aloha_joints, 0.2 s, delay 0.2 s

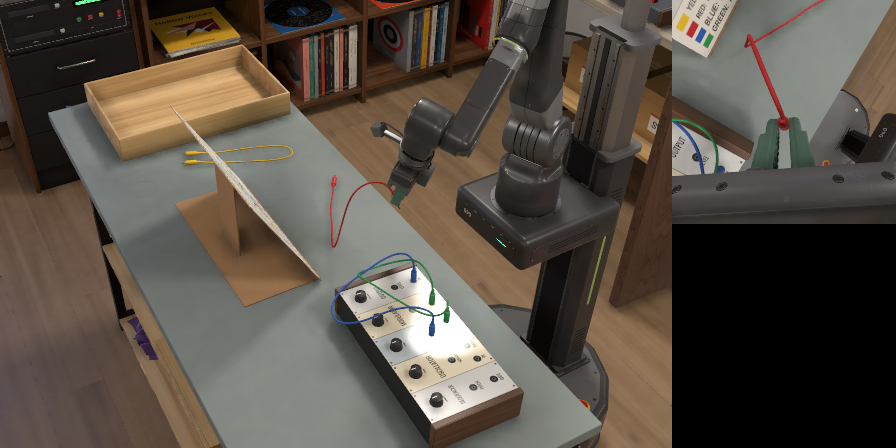R joints -21 18 108 -20 58 87, 430 7 1045, 5 -29 -96, -82 -55 12, 10. Torso joints 492. Base. Camera 1241 1157 2118, -39 -67 -63, -87 50 0
[-0.364, 0.322, 1.890, -0.347, 1.017, 1.524, 0.09, 0.492, 0.000, 0.000, 0.000]

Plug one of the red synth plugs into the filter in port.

[-0.680, 0.241, 2.005, -0.620, 0.855, 1.682, 0.00, 0.492, 0.000, 0.000, 0.000]
